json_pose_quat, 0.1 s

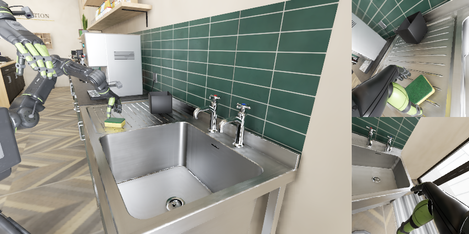R 353 72 609, 0 0 -100, 100 0 0, 96, tips 15 -12 123, 21 106 124, 4 106 125, -13 107 122, -28 104 102. L 302 510 348, -1 -3 -100, 3 -100 3, 87, tips 15 5 124, 21 -98 125, 4 -98 125, -12 -99 122, -28 -98 105. Camera 901 -369 677, -27 91 -32, 96 29 1
{"right": {"position": [0.353, 0.072, 0.609], "rotation": [0.000, 0.708, 0.707, 0.000], "gripper": 0.096, "thumb": [0.015, -0.012, 0.123], "index": [0.021, 0.106, 0.124], "middle": [0.004, 0.106, 0.125], "ring": [-0.013, 0.107, 0.122], "little": [-0.028, 0.104, 0.102]}, "left": {"position": [0.302, 0.510, 0.348], "rotation": [0.016, 1.000, 0.016, -0.008], "gripper": 0.087, "thumb": [0.015, 0.005, 0.124], "index": [0.021, -0.098, 0.125], "middle": [0.004, -0.098, 0.125], "ring": [-0.012, -0.099, 0.122], "little": [-0.028, -0.098, 0.105]}}

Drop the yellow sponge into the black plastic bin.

{"right": {"position": [0.353, 0.072, 0.608]}, "left": {"position": [0.299, 0.517, 0.331], "thumb": [0.015, 0.004, 0.124], "ring": [-0.012, -0.098, 0.122], "little": [-0.028, -0.098, 0.106]}}
